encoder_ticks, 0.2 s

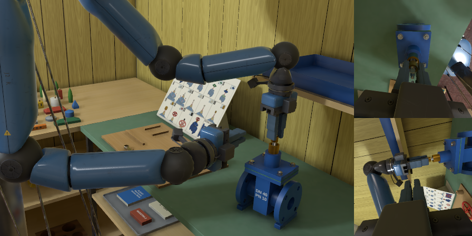R joints -7 -10 102 89 -40 2, 521 -16 1091, 68 73 0, 0 0 -100, 7. L joints -10 39 65 0 -104 -43, 645 118 1041, 0 0 -100, -80 -60 0, 18. Torso joints 820. Base. Camera 373 -938 1497, 0 93 -37, 100 1 2
1966,1933,3203,3055,1594,2068,7,1936,2489,2789,2046,868,1555,18,820,0,0,2048

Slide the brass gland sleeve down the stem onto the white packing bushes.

1966,1933,3203,3056,1594,2068,9,1936,2487,2782,2046,877,1555,14,820,0,0,2048
